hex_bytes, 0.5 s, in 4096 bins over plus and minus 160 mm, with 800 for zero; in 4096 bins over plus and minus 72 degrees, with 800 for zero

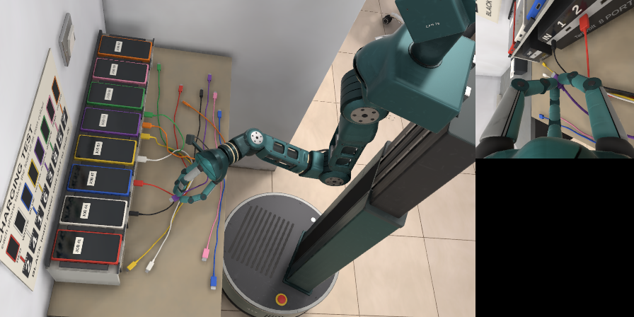R 33 1127 496, -68 50 -54, 41 86 29, 7, tips 0 -4 146, 13 8 151, -13 8 151. Base. Camera 1228, 15 87 47, 99 -17 0

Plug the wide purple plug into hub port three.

A1F78290A85DA028FFFFF800800800800800800800800800800800800
